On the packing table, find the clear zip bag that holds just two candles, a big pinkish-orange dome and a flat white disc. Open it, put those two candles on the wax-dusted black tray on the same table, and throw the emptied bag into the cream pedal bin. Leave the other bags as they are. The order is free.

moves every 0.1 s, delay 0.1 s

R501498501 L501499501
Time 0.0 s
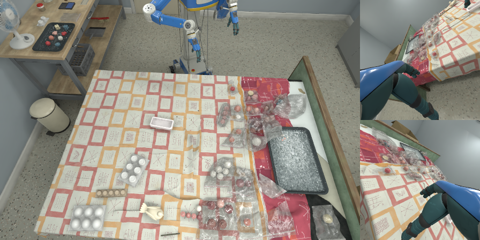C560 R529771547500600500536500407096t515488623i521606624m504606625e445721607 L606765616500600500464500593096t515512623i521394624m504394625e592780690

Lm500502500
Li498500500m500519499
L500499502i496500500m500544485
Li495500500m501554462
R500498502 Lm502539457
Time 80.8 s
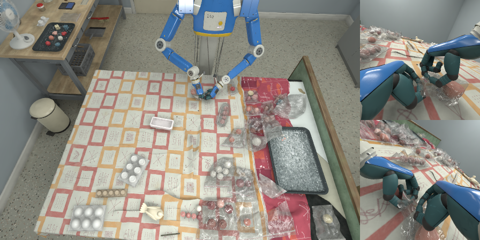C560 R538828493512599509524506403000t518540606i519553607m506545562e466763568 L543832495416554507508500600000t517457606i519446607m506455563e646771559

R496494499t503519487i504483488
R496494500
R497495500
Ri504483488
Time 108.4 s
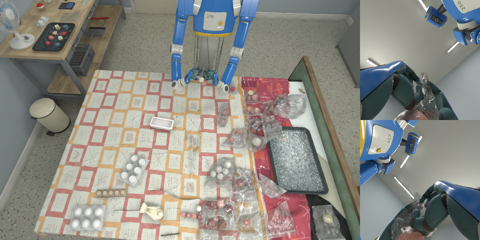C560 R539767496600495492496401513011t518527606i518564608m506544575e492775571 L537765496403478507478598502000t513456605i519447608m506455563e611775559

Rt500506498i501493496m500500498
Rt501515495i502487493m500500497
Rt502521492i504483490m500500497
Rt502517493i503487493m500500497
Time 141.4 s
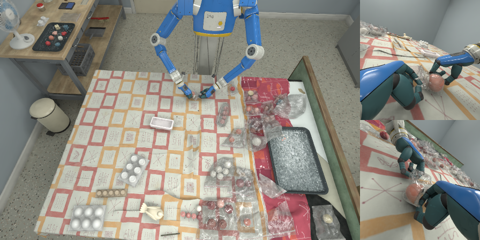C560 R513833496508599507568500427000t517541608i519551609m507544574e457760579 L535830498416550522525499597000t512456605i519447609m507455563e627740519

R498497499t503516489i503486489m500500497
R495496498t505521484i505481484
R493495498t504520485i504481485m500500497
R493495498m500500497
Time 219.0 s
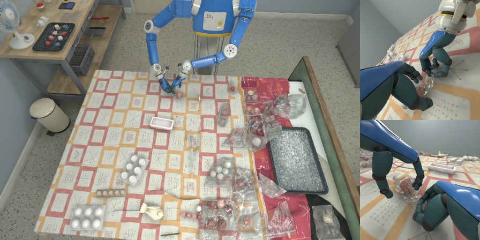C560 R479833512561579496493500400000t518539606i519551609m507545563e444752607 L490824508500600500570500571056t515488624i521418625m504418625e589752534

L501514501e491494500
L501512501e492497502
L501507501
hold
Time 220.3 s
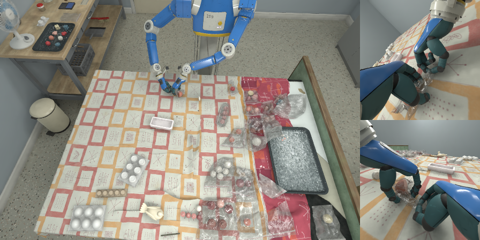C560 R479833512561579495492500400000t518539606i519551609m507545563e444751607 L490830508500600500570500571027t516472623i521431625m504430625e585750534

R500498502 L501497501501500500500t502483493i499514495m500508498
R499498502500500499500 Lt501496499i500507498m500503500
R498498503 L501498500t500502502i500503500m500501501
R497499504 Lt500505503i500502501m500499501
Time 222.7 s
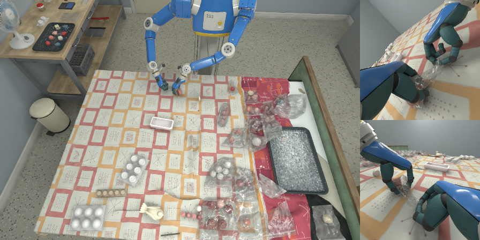C560 R472832518562578495492500400000t518539606i519551609m507545563e444750613 L490829508500600501570500571013t518467624i521440625m504439626e585749534

R494498505
R493498506
R493498507
R492498507 L504500498499499500500
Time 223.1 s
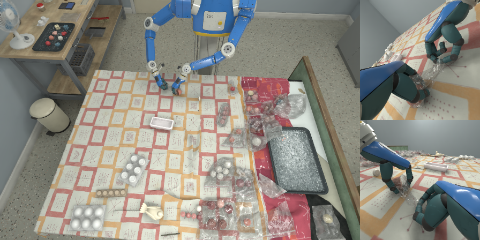C560 R471832520562578495492500400000t518539606i519551609m507545563e444750614 L490829508500600501570500571013t519467624i521440625m504438626e585749534

R492498507
R492498507500500501500t502518488
R493498507
R494498506
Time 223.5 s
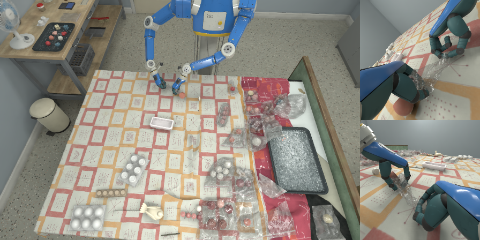C560 R467832523561579496492500400000t518539606i519551609m507545563e444749617 L490830507500600500570500572012t517467624i521440625m504440625e585750534

R495498505
R494497506
R494497506
R493497506500500501500 Li500499500
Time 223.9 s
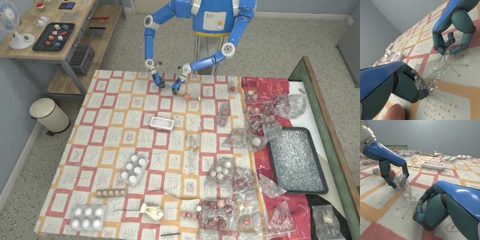C560 R465832525561579496492500400000t518539606i519551609m507545563e444749618 L490830507500600500570500572010t518465624i521440625m504440625e585750534

R491496507500500502500
R489494509500500503500
R489493509500500504500
R489492509500500505500
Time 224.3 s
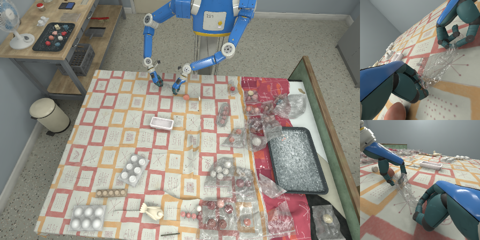C560 R461831528559581496492500400000t518539606i519551609m507545563e443747620 L490830507500600500570500572012t516466624i521439625m504440625e586750534

R488491509500500506500 Lt499508501i500494500m500493500
R487491510500500506500
R488492509500500506500 Lm500494500
R493494506 Lt500502500
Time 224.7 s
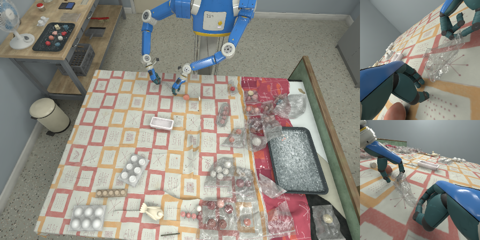C560 R455828531552586496492500400000t518539606i519551609m507545563e441741624 L490830507500600500570500572024t515473625i521434625m504434625e586750534

hold
L501498501
hold
R500496501500500501500 L502496500
R494481505499502505500e490478505 L503485500500497500500
R488465510498504508500e484457511 L504472500500494500500
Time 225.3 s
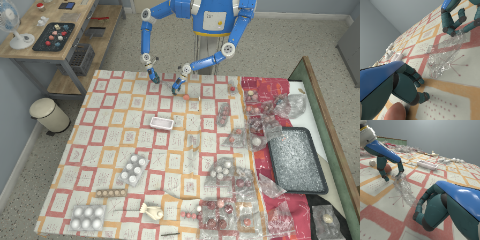C560 R453826532549587496492500400000t518539606i519551609m507545563e438735626 L491829507500600500570500572025t515473625i521433625m504433625e587749533

R486457512498505510500 L504465499500492500500e505484484
R486456512498505510500 L504464499500492500500e502480483
R487457511497505509500 L505466499500492500500e501480485
R488459510497504509500 L504468499500493500500e499478486
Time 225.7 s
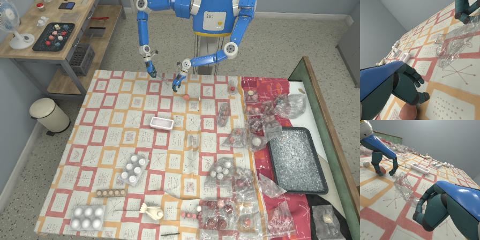C560 R447812536537592491486496401000t518539606i519551609m507545563e432716628 L492817507500600500562500578025t515473625i521433625m504433625e588744528

R493474507 L503479500500495500500e497483490
R498489502500501502500
hold
hold
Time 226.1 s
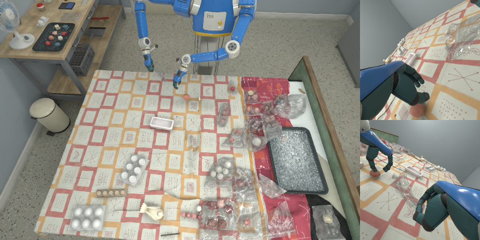C560 R443801539529595488482493402000t518539605i519551609m507545563e431701628 L493809506499600500556500583025t515473625i521433625m504433625e589738524

R501499501
L501498501
hold
hold
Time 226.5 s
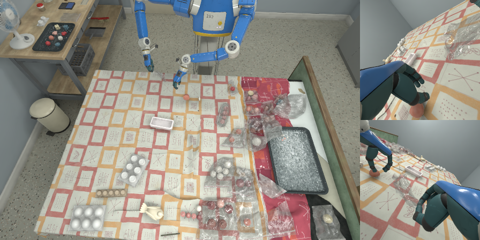C560 R443801539529595488482493402000t518539605i519551609m507545563e431700628 L493809506500600500556500583025t515473625i521433625m504433625e589738524

hold
Lt500501500i500498501m500501500
Lt500509501i499488502m500507496
Lt500523502i497475502m501519478
R502498501 Lt500532500i495471499m501520462
Lt501529497i496475496m500512461
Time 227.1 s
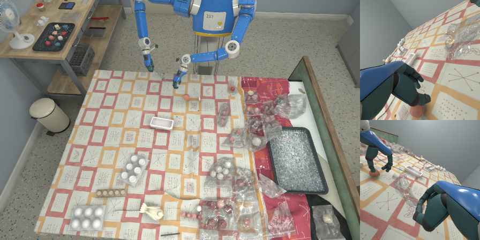C560 R443801539529595488482493402000t518539605i519551609m507545563e431700628 L493809506500600500556500583043t515489627i519413628m506448610e589738524

Lm500503475
Lt500508498m501502491
Lm501502495
hold
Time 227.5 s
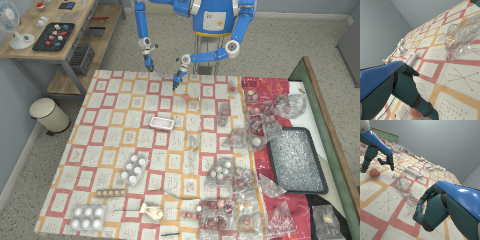C560 R443801539529595488482493402000t518539605i519551609m507545563e431700627 L493809506500600500556500583070t515511623i516396625m505455578e589738524

hold
Re501506505 Lm500500499e499500501
hold
Re503511510
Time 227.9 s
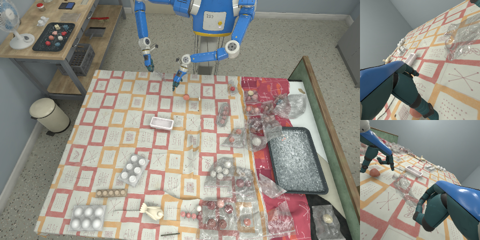C560 R443801539529595488482493402000t518539605i519551609m507545563e431701628 L493809506500600500556500583071t515512623i516396624m506457575e589738524

Re505518515
Re508525521
Re511531524
Re514537524
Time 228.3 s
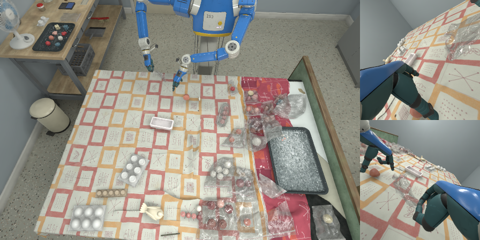C560 R443801539529595488482493402000t518539605i519551609m507545563e433706633 L493808506500600500556500583071t515512623i516396624m506457575e589738524

Re517539523
Re520541520
Re522542517
Re524543513
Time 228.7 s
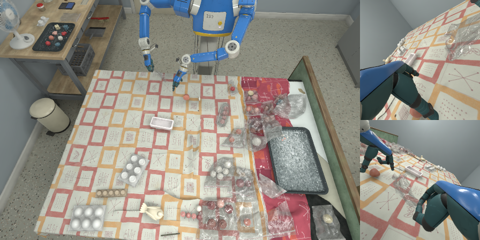C560 R443801539529595488482493402000t518539605i519551609m507545563e440722643 L493808506500600500556500583071t515512623i516396624m506457575e589738524

Re526542509
Re528542505
R501497501500500501500e527538502 L503499500500499499500t500495501i499507501
R500489502500502503500e517520504 L513498496499494497500t500488501i499513501
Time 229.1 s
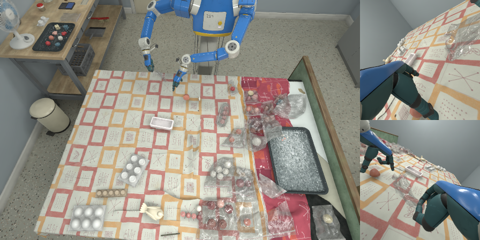C560 R443801539529595488482493402000t518539605i519551609m507545563e451739647 L493808506500600500556500583071t515512623i516396624m506457575e589738524

R498479503499503506500e506501507 L524497492498487494500t500486501i500511500
R497474504499504508500 L531497489497484493500t500487500i500506499
R497473504499504508500 L531497489497484493500t500488500i500508499
R497473504499504507500 L531497488497483492500t500496500i500504500
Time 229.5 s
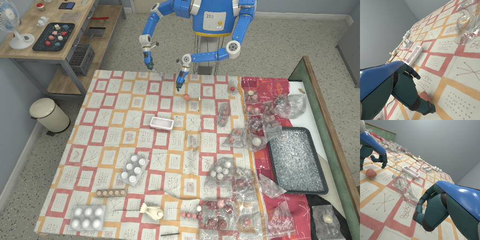C560 R442795540522597487479491403000t518539605i519551609m507545563e456743650 L501808503507600498543498590049t515497624i515410626m506457575e590738523

R497473504499504507500 L530497489498484492500t500485499i501516499m500500497
R497474504499504507500 L529498489498484492500t500496500i500504500m500500499e499497499
R497475504500504507500 L528500489498485492500t501482498i501517498m500500498
R498477504500504506500 L525502490498487493500t500503500i500496500m500500501
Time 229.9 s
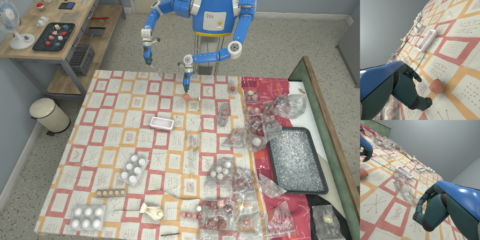C560 R440784541510598485474488404000t518539605i519551609m507545563e457740653 L514808497518598498521498598030t515485624i516423625m506457573e592738522

R498478504499503505500 L523506491498488493500
R498480504499503505500 L520508492499490494500m500500502
R498482504500503504500 L517510493500491494500
R499482504500502504500 L517512493500492494500
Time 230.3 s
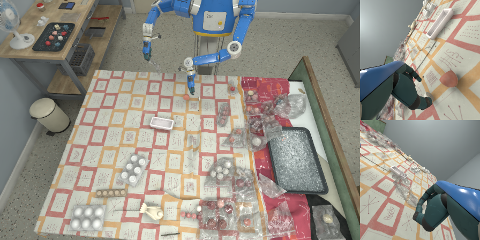C560 R438775543501599484470485406000t518539605i519551609m507545563e457738655 L524811492529596500501499600034t515487624i515419625m506457574e591739523

R499483504500502504500e503504501 L516513494500492495500
R498482504499502504500e504506500 L516513494500492495500
R499483504499502503500 L515512494500493495500
R500489503 L510507496500496497500
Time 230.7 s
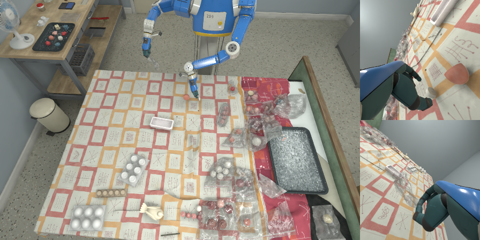C560 R437769544496599483468483407000t518539605i519551609m507545563e458739656 L530816490535594504491499600035t515488624i515419625m506457574e589741525

hold
hold
hold
L503504501499499500500t500496500i500503500
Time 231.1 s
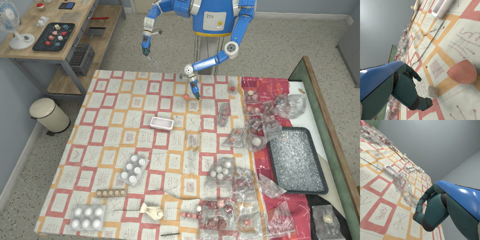C560 R436766544494598483468482407000t518539605i519551609m507545563e458739656 L532818488537593505487500599035t515488624i515419625m506457575e588742526

L505511501t500489499i500510499m500500498
L506514501500498501500t500495500i500504500m500500499
L506513501t500501500i500499500m500500501
L505513501500498500500t500504501m500500501
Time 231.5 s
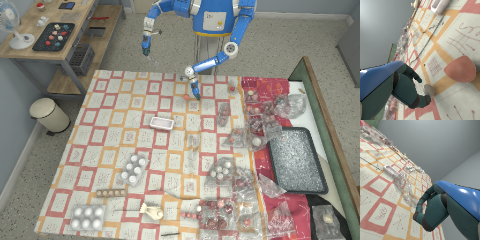C560 R436766544494598483468482407000t518539605i519551609m507545563e458739656 L534823488537593506485500599025t515481624i515425625m506457573e588744528

L505513502
L504508501
L502502501499500501500
hold
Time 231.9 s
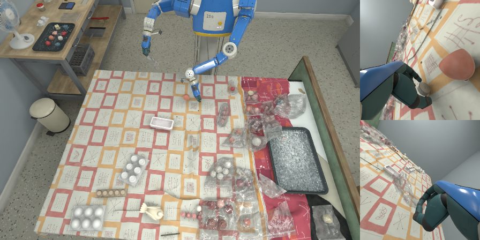C560 R436766544494598483468482407000t518539605i519551609m507545563e458739656 L535828489537593506484500599030t515485625i515422625m506457574e587746530

hold
Lt500494500i500504501
L501498501
Lt500494500i500505500
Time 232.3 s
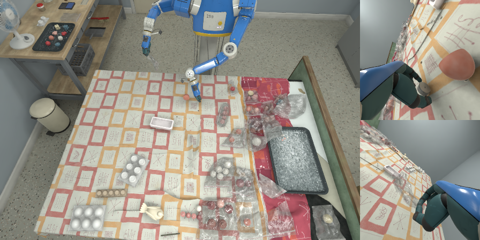C560 R436766544494598483468482407000t518539605i519551609m507545563e458739656 L535828489537593506484501599025t515480625i515425626m506457574e587746530

Lt500495500i500506500
Lt500495500i500506500
Lt500495500i500506500
Lt500498499i500503499
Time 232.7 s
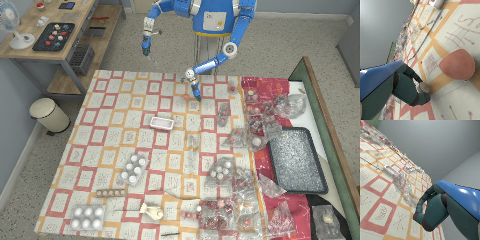C560 R436766544494598483468482407000t518539605i519551609m507545563e458739656 L535828489537593506483501599018t515476625i515429626m506457574e588746530

Lt500494498i500508498m500500498
Lt501489497i501512497m500500497
Lt501488497m500500497
Lt501488497i502512497m500500497
Lm500500497
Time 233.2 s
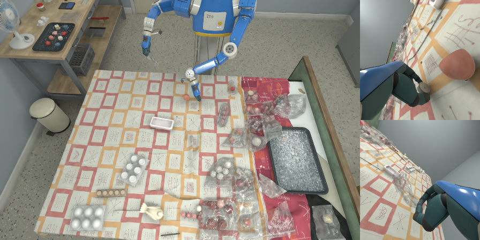C560 R436766544494598483468482407000t518539605i519551609m507545563e458739656 L535828489537593506483501599017t515476624i515430625m506457572e588746530

Lm500500497
Lm500500497
hold
L501497501m500500497
L502490500e501493494
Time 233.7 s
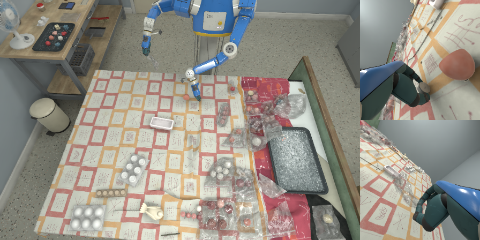C560 R436766544494598483468482407000t518539605i519551609m507545563e458739656 L535828489537593506483501599017t515476624i516431625m506456567e588746530

L503483500m500500497
L503479500
L503479501501499500500
L503478501m500499499
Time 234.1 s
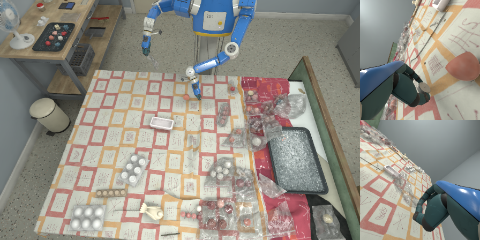C560 R436766544494598483468482407000t518539605i519551609m507545563e458739656 L536823488537593505484501599017t515476624i516431625m506456564e590744527

L503479500
L502487501500500499500
hold
hold
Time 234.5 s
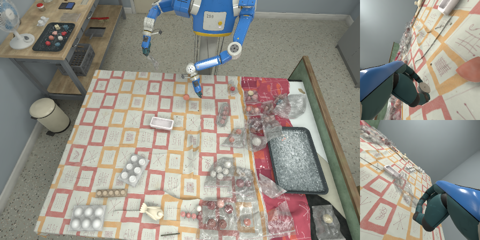C560 R437766544494598483468482407000t518539605i519551609m507545563e458739656 L537815488537593506483500599017t515476624i516431625m506455563e593741524

hold
L521488495497497504500
L542478490494493507500
L555473486492491509500e563491483
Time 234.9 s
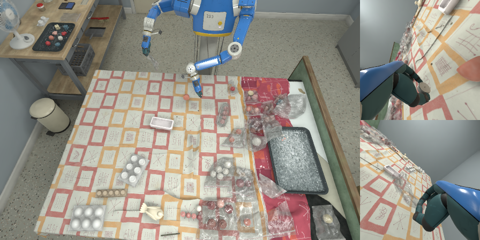C560 R436766544494598483468482407000t518539605i519551609m507545563e458739656 L539814488536593506482501598017t515476624i516431625m506455563e596741522

L554474488492492509500e559489489
L553473487492492509500e558488494
R500499502500501500500 L551473488492491509500e556488499
L551473488492491508500e553487503
